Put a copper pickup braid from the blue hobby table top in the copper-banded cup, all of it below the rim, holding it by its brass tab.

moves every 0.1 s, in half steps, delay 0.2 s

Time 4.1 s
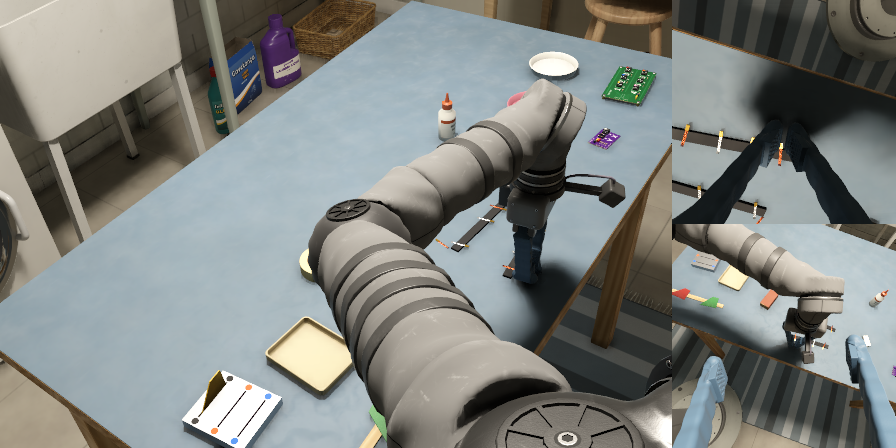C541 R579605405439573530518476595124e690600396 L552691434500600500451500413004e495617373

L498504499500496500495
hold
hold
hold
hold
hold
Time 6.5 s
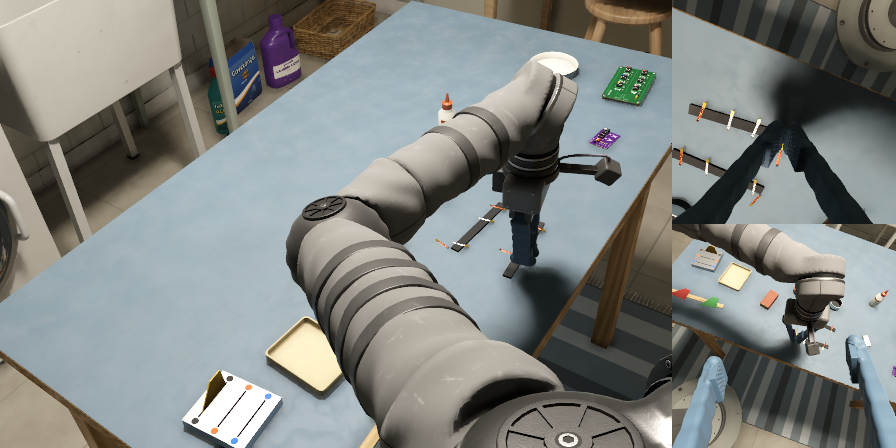C541 R579605405439573530518476595124e690600396 L550683435505600504460506409001e489616372

L455474525515462469500
L454474527512462470500e450544447
L449478527510462469500
L449480527510462469500
L447484528508462469500
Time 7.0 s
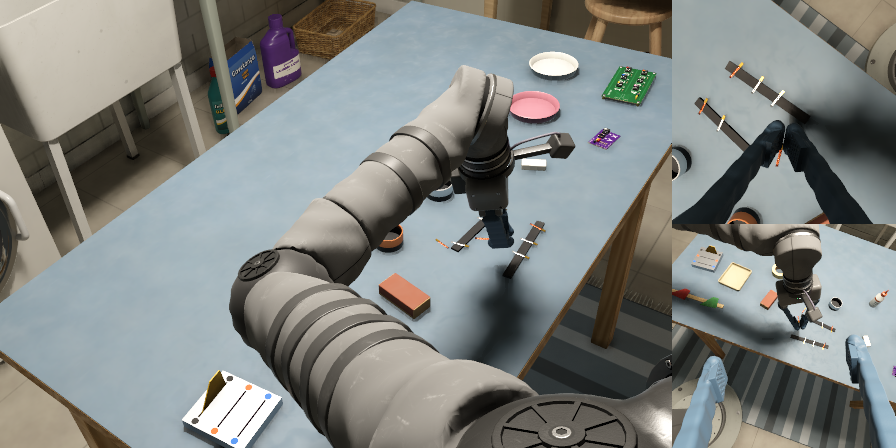C541 R579605405439573530518476595124e690600396 L542677440522596519488522403001e476623362

L445486527507462466500
L442490528506462465500
L441494530504464464500
L439498531503464466500
L439500531501464465500
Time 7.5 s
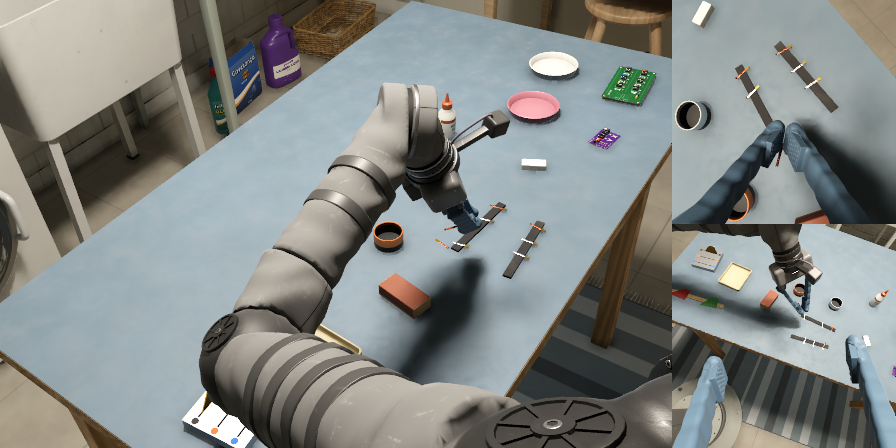C541 R579605405439573530518476595124e690600396 L532674446537588531520526405001e469631352

L434504531499464464500
L432508532498466463500
L432512532496466462500
L432512532495468464500
L440512529495472469500
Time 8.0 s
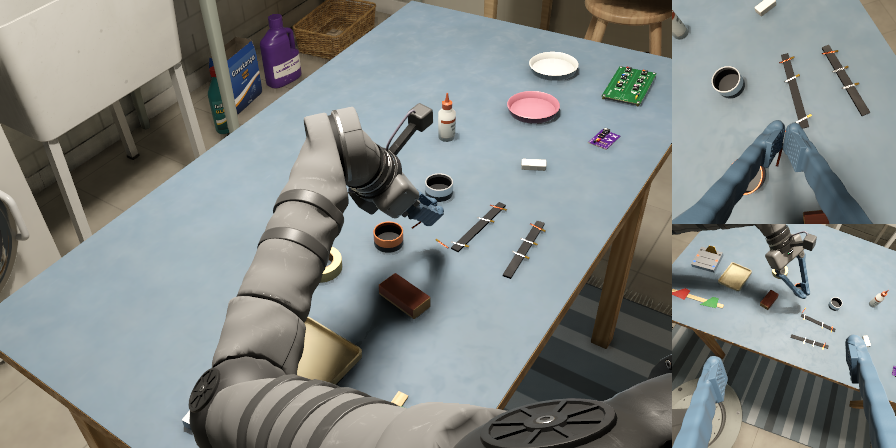C541 R579605405439573530518476595124e690600396 L519674452548577542548517414001e467638345

L449512524495476473500
L468508516
L483504507498492490500
hold
hold
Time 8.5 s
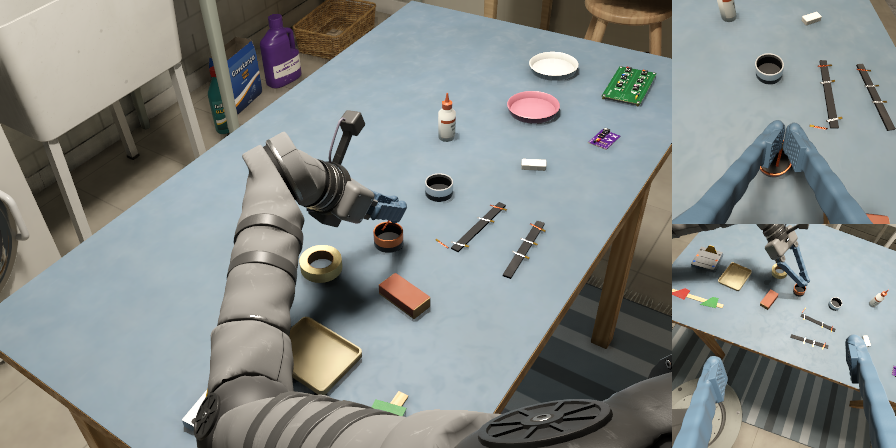C541 R579605405439573530518476595124e690600396 L507676458556568548565501424000e468641343

L500500500
hold
L502508501
L503522504
L503534504
L502538501
